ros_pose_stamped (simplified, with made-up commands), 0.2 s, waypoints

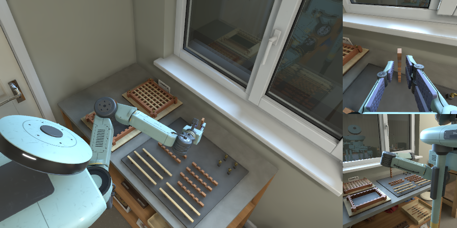R 804 74 165, 79 41 -46, 46 -89 0, 26. Base. Camera 141 -542 1250, 41 52 -75, 81 -58 4
pose: {position: {x: 0.8040, y: 0.0737, z: 0.1650}, orientation: {x: -0.830, y: -0.201, z: -0.506, w: 0.123}}
gripper: {position: 0.0255}
base: {forward: 0.0000, left: 0.0000, turn_left: 0.000}

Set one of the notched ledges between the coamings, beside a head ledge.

pose: {position: {x: 0.8012, y: 0.0723, z: 0.1360}, orientation: {x: -0.795, y: -0.192, z: -0.558, w: 0.136}}
base: {forward: 0.0001, left: 0.0000, turn_left: 0.000}
